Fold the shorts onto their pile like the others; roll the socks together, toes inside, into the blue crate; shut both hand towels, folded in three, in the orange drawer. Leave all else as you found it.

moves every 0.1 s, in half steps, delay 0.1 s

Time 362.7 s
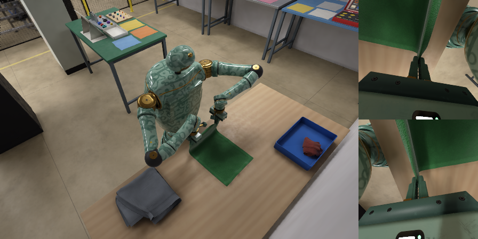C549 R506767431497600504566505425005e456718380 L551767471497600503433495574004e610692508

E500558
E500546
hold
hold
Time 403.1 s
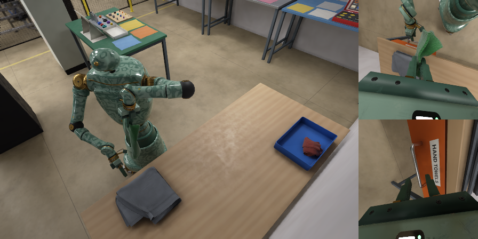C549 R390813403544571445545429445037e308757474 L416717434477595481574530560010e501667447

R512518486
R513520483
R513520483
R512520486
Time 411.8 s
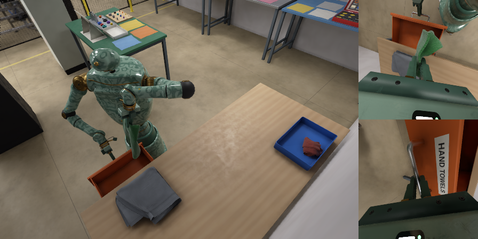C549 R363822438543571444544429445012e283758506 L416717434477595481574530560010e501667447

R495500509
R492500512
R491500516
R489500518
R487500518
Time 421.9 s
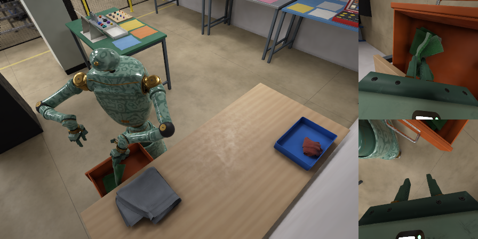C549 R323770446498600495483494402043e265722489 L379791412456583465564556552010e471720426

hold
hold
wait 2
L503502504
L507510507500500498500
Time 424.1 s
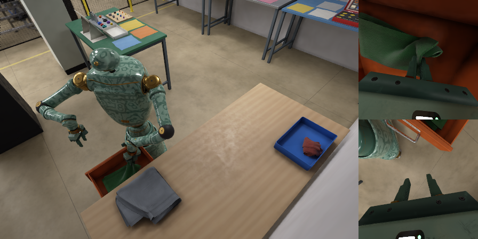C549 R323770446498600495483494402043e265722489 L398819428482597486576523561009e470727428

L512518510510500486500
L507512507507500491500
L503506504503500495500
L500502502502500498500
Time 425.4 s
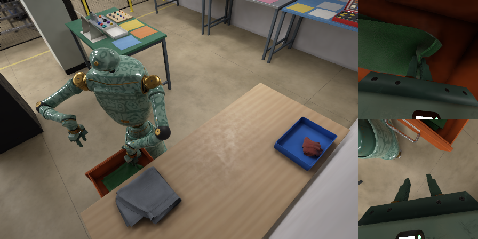C549 R323770446498600495483494402043e265722489 L401825430491599493578511562009e464729428

hold
hold
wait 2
L500502500502500498505
L500500500504500497510
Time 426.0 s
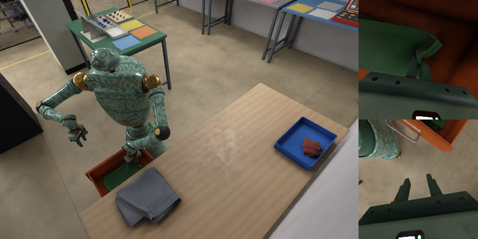C549 R323770446498600495483494402043e265722489 L401826430492599494578510562010e464729428

L500500500505500495507
L500498502505500493505
L505498503507500491500
L509500507508500488500
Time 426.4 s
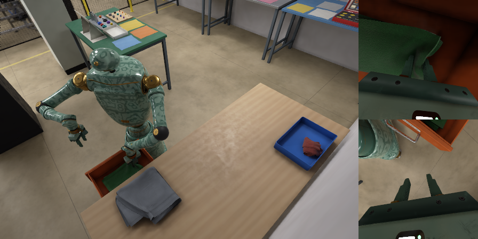C549 R323770446498600495483494402043e265722489 L401826430496600497578505563024e462728427

L517500513512500486500
L524500520512502486497
L526500522510502488509
L526498522508500488503
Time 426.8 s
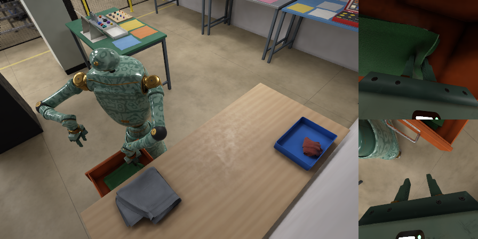C549 R323770446498600495483494402043e265722489 L405826433506600505578492562022e459727426

L521496517
L517490513503500495505
L509476507
L503462504498500502503
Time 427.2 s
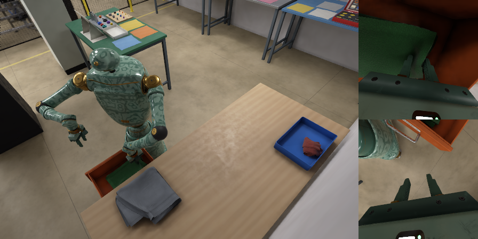C549 R323770446498600495483494402043e265722489 L409824437511599508578486562030e460726426

L500452502497500505500
L500448500
L500454498498500502500
L500466500
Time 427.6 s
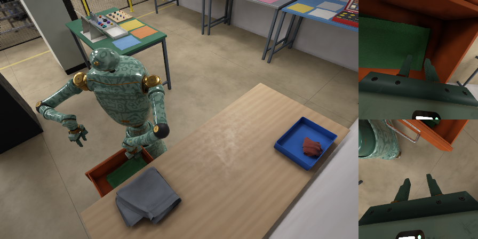C549 R323770446498600495483494402043e265722489 L409814437508599507578489562033e464720424

L500482500
hold
hold
hold
L498484502498498500503e499484496
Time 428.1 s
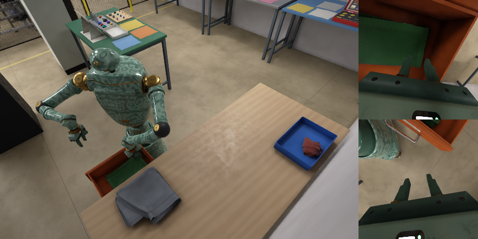C549 R323770446498600495483494402043e265722489 L409811436508599506578490562033e465717424

L498468502498496502506e505472493
L500448502498492502500
L502434500496490503503
L502420502497488505500
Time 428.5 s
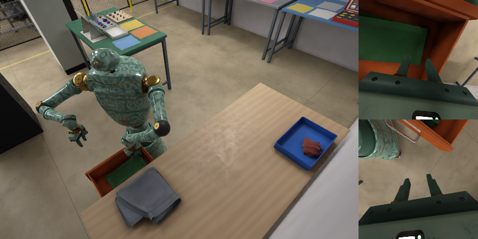C549 R323770446498600495483495402043e265722489 L409804437506600505576492564039e466712423

L503412504497488505505
L505410503496484503500
L507412503496480503504
L513414502496472503500
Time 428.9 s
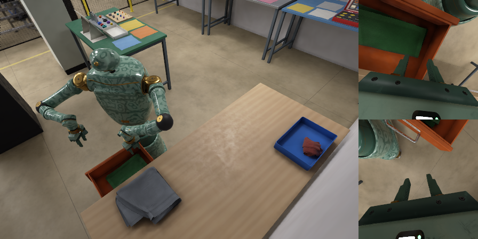C549 R323770446498600495483494402043e265722489 L410786437503600503569496572047e471698423

L521418503498466502504
L524426500498466500500
L524438498498468500500
L518454499500476500500
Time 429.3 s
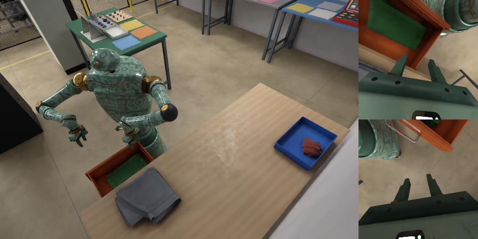C549 R323770446498600495483494402043e265722489 L413768437500600500551499586055e479685426

L514468500500484500500
L508484501
hold
L500500500
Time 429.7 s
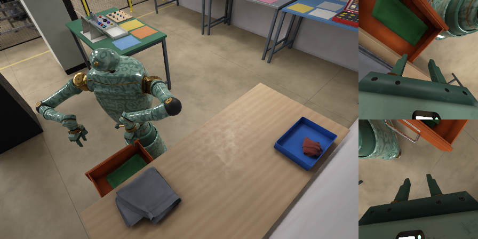C549 R323770446498600495483494402043e265722489 L416761437500600500540500592055e483679430

hold
hold
hold
B501501503
B503506512
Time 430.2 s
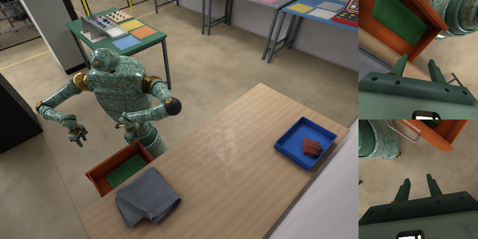C549 R323770446498600495483494402043e265722489 L416761437500600500540500592055e483679429

B506512526
B509518539
B512523551
B514528561
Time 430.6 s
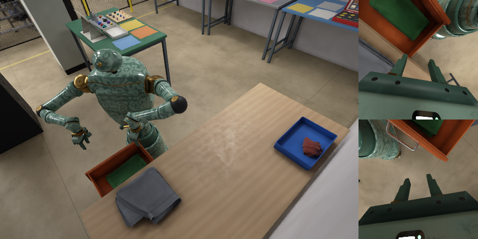C549 R333770438499600494490494401043e272722476 L427761436500600500533500594055e494679433

B516532568
B517534572
B517535574
B516535574
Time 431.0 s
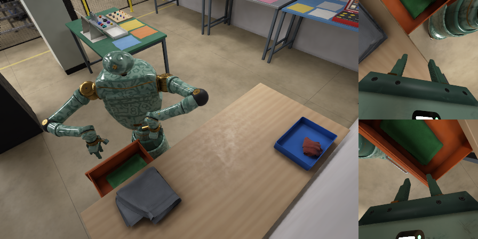C549 R364770419500600494510494401043e296722445 L456761435500600500514500599055e523679446

R500498502 B515533571
B514530566
B513526557
B511522546
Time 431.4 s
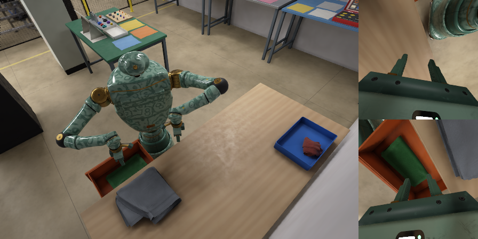C549 R401770406501600495531495405043e329722417 L488761442500600500493500600055e550679466

B509516535
B506510522
B502504509
B502500505
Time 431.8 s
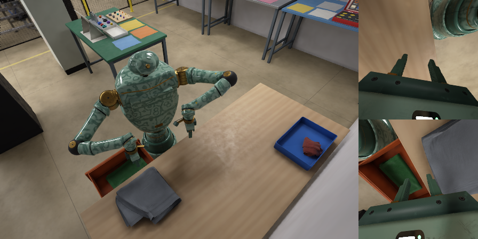C549 R421770403501600495541495409043e349722405 L504761448500600500482500598055e563679479

B505498509
B509498517
B513498525
B516497531
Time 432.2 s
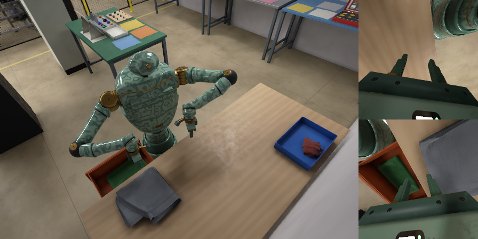C549 R424770400502600494544494410043e352722401 L505761448500600500479500598055e564679481

B518496537
B521496542
B524496546
B525496549
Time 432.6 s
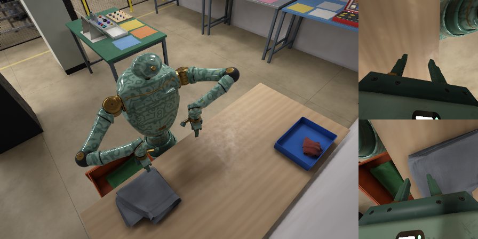C549 R438770392502600495553494415043e367722385 L514761448500600500468500595055e569679487

B526495553
B527495554
B528495555
B528495555
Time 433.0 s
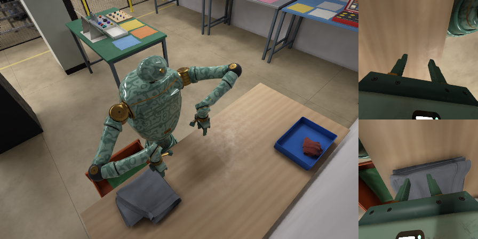C549 R460770383503600495566494425043e390722365 L525761450500600500454500589055e574679497

B527496553
B526496551
B525496548
B523496545
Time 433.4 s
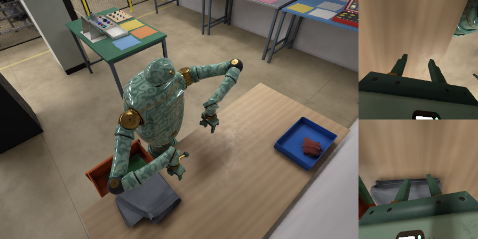C549 R484770377504600496577495436043e417722348 L538761454500600500440500580055e577679508

B520496540
B517496534
B514497528
B511498521
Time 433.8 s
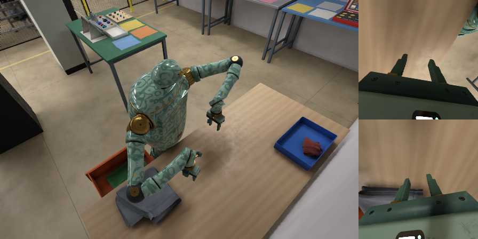C549 R502770375504600496584495446043e440722338 L546761458500600500431500572055e579679517

B507499515
B504499508
hold
hold
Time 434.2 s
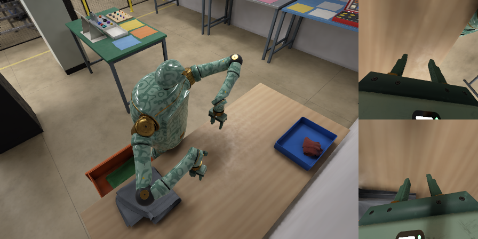C549 R509770375504600496587495450043e449722335 L549761460500600500427500569055e579679520

hold
hold
R493496488498500501500
R483490471498502501500
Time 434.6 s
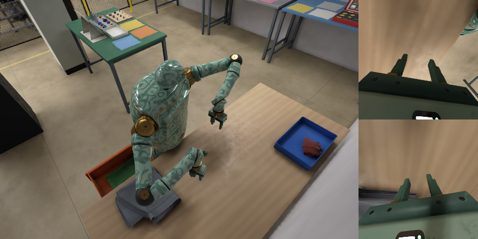C549 R509770375504600496587494450043e449722335 L549761460500600500428500569055e579679520

R474484450497504502500
R466482437495504503500
R458480423493504504500
R452478412492504507500
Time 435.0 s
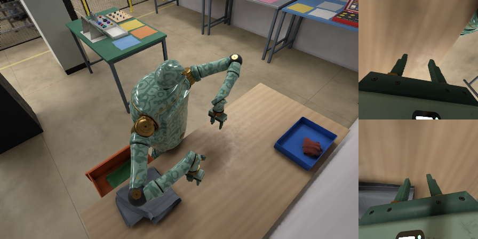C549 R504767365503600494586494449043e440718333 L549761460500600500428500569055e579679520

R447478408492506507500
R447480408491506505500
R449484407491506505500
R449486407491506505500
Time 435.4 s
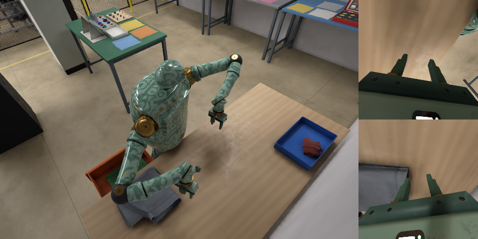C549 R493763346499599488584495446043e424709334 L549761460500600500428500569055e579679520

R447488408491506505500
R446490411491506505500
R446492411491504505500
R445496409491504505500
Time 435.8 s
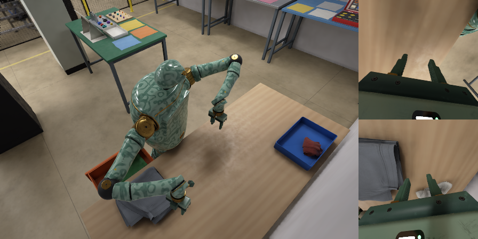C549 R482760326494598482582494442043e413701337 L549761460500600500428500569055e579679520

R445498409491506505500
R445498409491506505500
R445500412491506505500
R445500412491506505500
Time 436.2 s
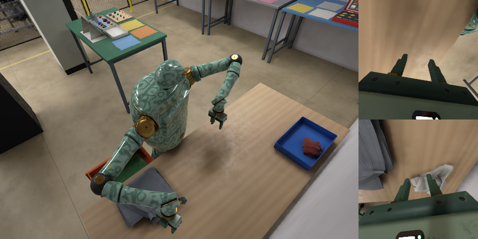C549 R470759306490597477580494440043e407697340 L549761460500600500428500569055e579679520

R445502412491504505500
R444502410491504505500
R442504411491506505500
R443506413491506505500
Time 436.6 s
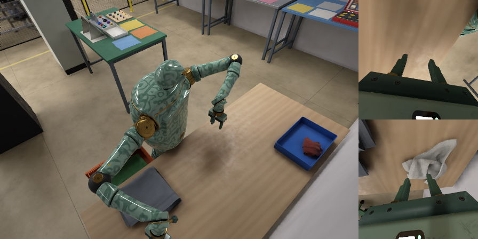C549 R458760287486595472578494437043e406696340 L549761460500600500428500569055e579679520

R450508420491504505500
R457508433493504504500
R468506449495502503500
R480504465496502500500
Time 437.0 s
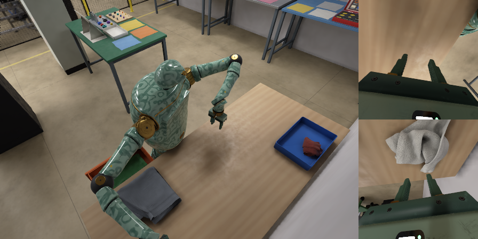C549 R446761270481593468575493435043e408698339 L549761460500600500428500569055e579679520

R490502483
hold
R501500502498500501500
hold
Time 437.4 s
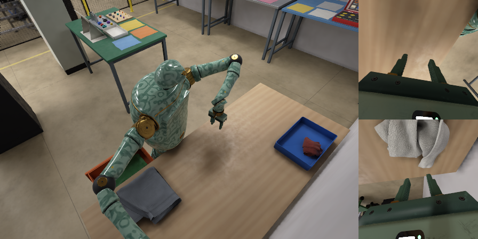C549 R443762265481592467575492434043e409699339 L549761460500600500428500569055e579679520

hold
R497506495500496500500
R497514490500492500500
R495522484500488500500
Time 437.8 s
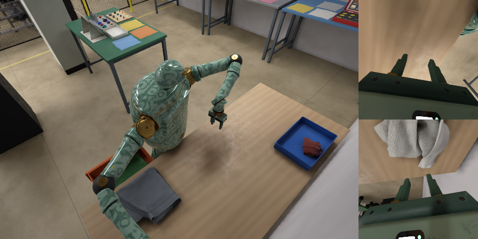C549 R443762264481592466576492435043e409699338 L549761460500600500428500569055e579679520

R493530479500486500500
R492538474500482500500
R492542470498478501500
R491544468498478501500
